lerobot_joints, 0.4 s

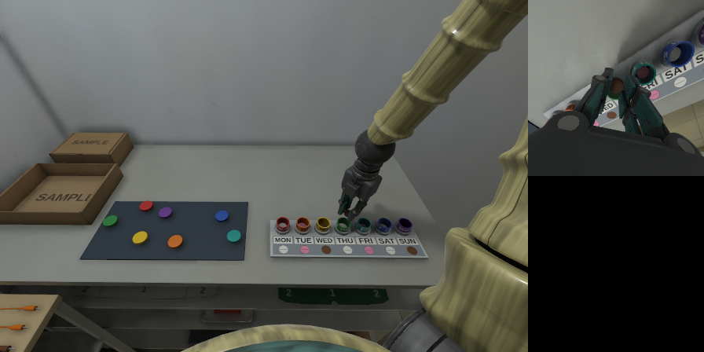R joints 160 24 -26 136 -35 -18 75, 440 -459 81, 0 1 -100, -96 -26 -1, 21. Torso joints 634. Base. Head -24 42. Camera 126 -35 639, 67 -31 -67, -41 -91 0
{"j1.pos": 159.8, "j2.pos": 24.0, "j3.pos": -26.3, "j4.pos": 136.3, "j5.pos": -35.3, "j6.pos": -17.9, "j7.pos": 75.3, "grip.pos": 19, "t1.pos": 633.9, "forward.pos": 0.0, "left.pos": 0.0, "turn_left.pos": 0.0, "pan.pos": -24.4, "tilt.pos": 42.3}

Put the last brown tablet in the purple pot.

{"j1.pos": 166.6, "j2.pos": 29.8, "j3.pos": -38.8, "j4.pos": 134.6, "j5.pos": -40.6, "j6.pos": -20.5, "j7.pos": 67.6, "grip.pos": 15, "t1.pos": 633.4, "forward.pos": 0.1, "left.pos": 0.0, "turn_left.pos": 0.0, "pan.pos": -24.2, "tilt.pos": 42.3}
